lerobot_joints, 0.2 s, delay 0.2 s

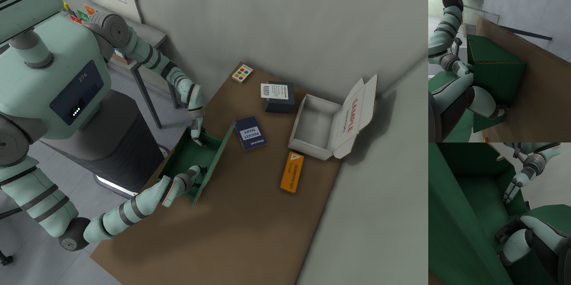R joints 51 34 -37 98 83 -71 -27, 546 -44 796, 37 6 -93, 0 100 7, 28, tips 11 19 104, 17 59 105, 4 60 105. L joints 28 28 -19 119 67 -85 -34, 501 111 798, 59 5 -81, -3 100 4, 5, tips 10 -28 104, 17 -46 104, 4 -46 106. Torso joints 178. Base. Camera 669 -225 1574, -16 40 -90, 92 39 1
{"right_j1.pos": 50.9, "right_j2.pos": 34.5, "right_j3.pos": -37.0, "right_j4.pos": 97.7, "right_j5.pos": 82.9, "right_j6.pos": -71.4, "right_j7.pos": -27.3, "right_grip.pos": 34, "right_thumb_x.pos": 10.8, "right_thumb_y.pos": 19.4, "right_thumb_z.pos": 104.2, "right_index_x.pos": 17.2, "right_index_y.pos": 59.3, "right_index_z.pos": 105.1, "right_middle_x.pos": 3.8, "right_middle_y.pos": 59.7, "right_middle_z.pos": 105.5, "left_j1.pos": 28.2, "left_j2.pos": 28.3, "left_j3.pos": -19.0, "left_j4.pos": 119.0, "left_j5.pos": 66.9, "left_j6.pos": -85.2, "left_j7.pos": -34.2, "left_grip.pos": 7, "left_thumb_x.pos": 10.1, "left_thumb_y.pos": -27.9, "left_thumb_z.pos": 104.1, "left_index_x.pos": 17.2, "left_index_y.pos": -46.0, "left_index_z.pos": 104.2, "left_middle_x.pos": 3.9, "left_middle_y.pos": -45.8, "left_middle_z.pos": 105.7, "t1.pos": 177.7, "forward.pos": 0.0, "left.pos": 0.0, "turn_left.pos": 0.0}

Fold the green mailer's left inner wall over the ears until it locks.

{"right_j1.pos": 50.8, "right_j2.pos": 34.2, "right_j3.pos": -36.9, "right_j4.pos": 96.7, "right_j5.pos": 83.2, "right_j6.pos": -70.9, "right_j7.pos": -28.4, "right_grip.pos": 36, "right_thumb_x.pos": 14.8, "right_thumb_y.pos": 18.4, "right_thumb_z.pos": 104.6, "right_index_x.pos": 17.1, "right_index_y.pos": 59.3, "right_index_z.pos": 105.1, "right_middle_x.pos": 3.8, "right_middle_y.pos": 59.9, "right_middle_z.pos": 105.5, "left_j1.pos": 27.9, "left_j2.pos": 28.1, "left_j3.pos": -18.9, "left_j4.pos": 118.3, "left_j5.pos": 66.4, "left_j6.pos": -84.2, "left_j7.pos": -35.4, "left_grip.pos": 0, "left_thumb_x.pos": 12.1, "left_thumb_y.pos": -36.3, "left_thumb_z.pos": 102.0, "left_index_x.pos": 17.1, "left_index_y.pos": -43.3, "left_index_z.pos": 103.1, "left_middle_x.pos": 3.6, "left_middle_y.pos": -39.6, "left_middle_z.pos": 103.1, "t1.pos": 177.5, "forward.pos": -0.8, "left.pos": 0.0, "turn_left.pos": 0.0}
